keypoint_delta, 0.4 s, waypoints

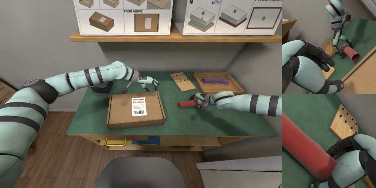R 350 524 339, 0 100 2, -14 -2 99, 48, tips 13 9 105, 18 69 106, 4 69 105. L 61 396 342, 39 92 2, -92 39 -3, 29, tips 12 -19 104, 18 -60 105, 3 -60 105. Base. Head 0 43. Camera 540, 0 79 62, 100 0 0

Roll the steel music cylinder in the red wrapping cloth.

R500500500498500513502500487t500505500i500492500m500492500 L500500500496502500504498500t500499500i500501500m500500500 B500500500 E499500
